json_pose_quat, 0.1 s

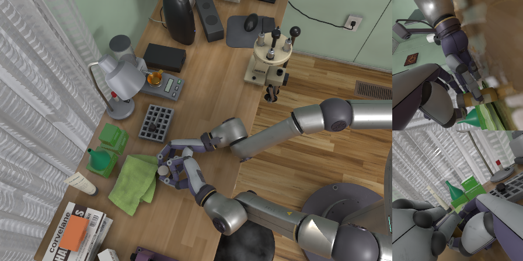R 849 54 41, 37 89 -27, 93 -37 4, 22, tips 18 30 137, 24 70 137, 6 68 137, -11 28 71. L 847 60 83, 94 1 -33, -7 98 -17, 5, tips 16 -30 136, 24 -71 138, 5 -31 81, -11 -27 72. Camera 632 315 1025, 14 -39 -91, -98 -18 -7
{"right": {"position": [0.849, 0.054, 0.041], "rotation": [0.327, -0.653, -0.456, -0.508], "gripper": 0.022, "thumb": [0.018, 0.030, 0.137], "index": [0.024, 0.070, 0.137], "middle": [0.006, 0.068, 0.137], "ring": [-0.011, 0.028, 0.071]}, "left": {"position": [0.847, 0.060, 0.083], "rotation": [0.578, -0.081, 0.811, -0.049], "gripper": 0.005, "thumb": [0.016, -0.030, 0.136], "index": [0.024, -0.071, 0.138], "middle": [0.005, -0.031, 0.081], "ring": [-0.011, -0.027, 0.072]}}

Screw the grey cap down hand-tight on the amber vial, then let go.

{"right": {"rotation": [0.328, -0.653, -0.458, -0.506], "gripper": 0.007, "thumb": [0.017, 0.056, 0.129], "index": [0.024, 0.059, 0.134], "middle": [0.005, 0.055, 0.131]}, "left": {"position": [0.847, 0.061, 0.083], "rotation": [0.575, -0.048, 0.813, -0.075], "gripper": 0.000, "thumb": [0.019, -0.053, 0.129], "index": [0.022, -0.047, 0.128], "middle": [0.005, -0.031, 0.079], "ring": [-0.011, -0.027, 0.071]}}
